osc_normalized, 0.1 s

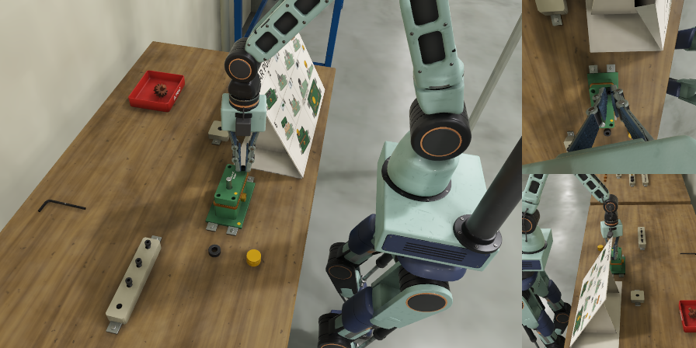R 424 -4 101, 0 0 -100, -98 -21 -1, 10. Base. Camera 254 703 822, 12 -68 -72, -98 -21 3

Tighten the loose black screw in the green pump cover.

[0.000, 0.000, 0.000, 0.006, 0.000, -0.167, 1.00, 0.000, 0.000, 0.000]
